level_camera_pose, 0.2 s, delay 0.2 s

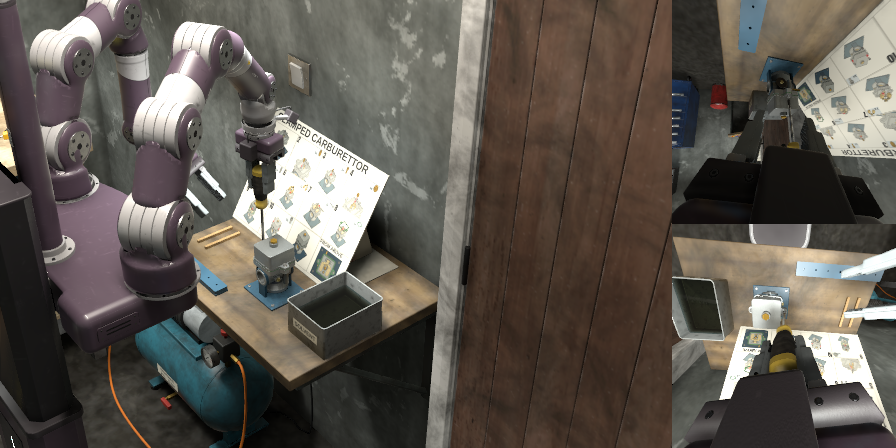R -155 991 1655, 0 100 0, -80 0 59, 30. L -273 1065 1695, 67 69 -28, 57 -23 79, 50. Base. Camera 1255, 0 55 83, 100 0 0
R461748664500600500420500559030 L432766674567569472557477579050 B500500500

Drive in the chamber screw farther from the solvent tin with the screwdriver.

R461749664500600500420500560000
